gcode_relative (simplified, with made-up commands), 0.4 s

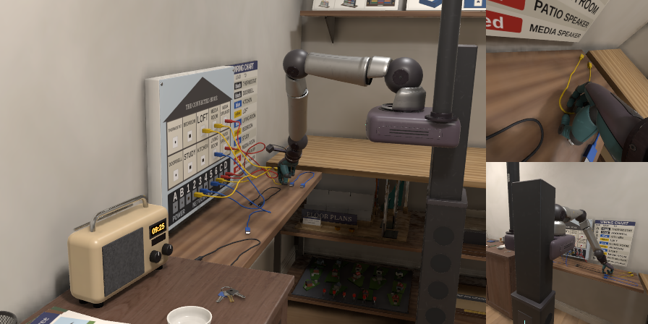R 520 -301 -1, 4 3 -100, 50 -87 0, 8, tips 18 31 106, 18 64 108, 6 44 75, -10 41 66, -21 39 60. Base. Camera -33 1818 624, 31 -92 -24, -95 -33 1

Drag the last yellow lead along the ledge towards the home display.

G91 G1 X-0.4 Y0.3 Z-2.2 A0.0 B0.0 C0.0 S6.8
M100 (thumb) 0.0 2.2 0.0
M100 (index) 0.0 -2.5 -0.2
